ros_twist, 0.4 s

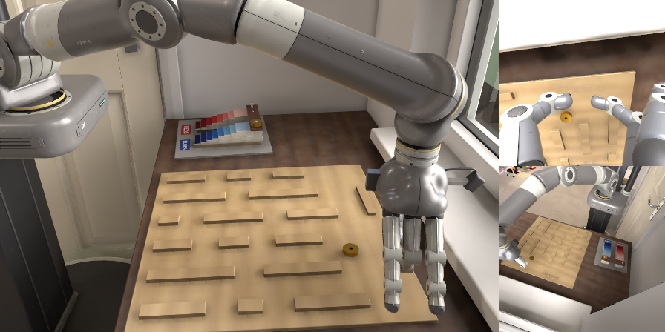R 757 -287 44, 0 0 -100, -7 -100 0, 29, tips 0 -27 158, 30 123 159, 0 25 160, -30 124 157. Camera 549 -877 548, -5 86 -50, 100 4 -2

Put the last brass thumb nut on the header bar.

twist: {linear: {x: -0.040, y: 0.020, z: 0.015}, angular: {x: 0.00, y: 0.00, z: 0.00}}
gripper: {position: 0.029}
thumb: {thumb_x: 0.000, thumb_y: 0.000, thumb_z: 0.000}
index: {index_x: 0.000, index_y: 0.000, index_z: 0.000}
middle: {middle_x: 0.000, middle_y: 0.000, middle_z: 0.000}
ring: {ring_x: 0.000, ring_y: 0.000, ring_z: 0.000}
